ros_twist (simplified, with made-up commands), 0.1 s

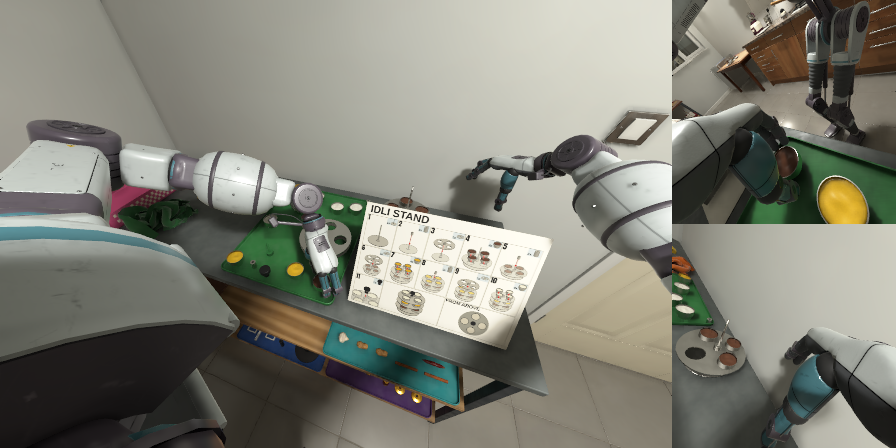R 959 103 194, 11 18 -98, 52 83 21, 119, tips 21 -14 152, 30 130 154, 6 130 154. L 410 337 43, 0 0 -100, 29 96 0, 66, tips 21 -15 153, 34 -101 155, 9 -101 154. Base. Head 42 43. Camera 160 55 629, 54 49 -69, 67 -74 0

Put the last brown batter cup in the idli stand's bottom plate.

right_twist: {linear: {x: 0.000, y: 0.000, z: 0.000}, angular: {x: 0.00, y: 0.00, z: 0.00}}
right_gripper: {position: 0.119}
right_thumb: {thumb_x: 0.000, thumb_y: 0.000, thumb_z: 0.000}
right_index: {index_x: 0.000, index_y: 0.000, index_z: 0.000}
right_middle: {middle_x: 0.000, middle_y: 0.000, middle_z: 0.000}
left_twist: {linear: {x: 0.000, y: 0.000, z: 0.000}, angular: {x: 0.00, y: 0.00, z: 0.00}}
left_gripper: {position: 0.065}
left_thumb: {thumb_x: 0.002, thumb_y: -0.021, thumb_z: 0.000}
left_index: {index_x: 0.000, index_y: 0.013, index_z: 0.000}
left_middle: {middle_x: 0.000, middle_y: 0.018, middle_z: -0.001}
cmd_vel: {linear: {x: 0.000, y: 0.000}, angular: {z: 0.00}}
head: {pan: 0.00, tilt: 0.00}
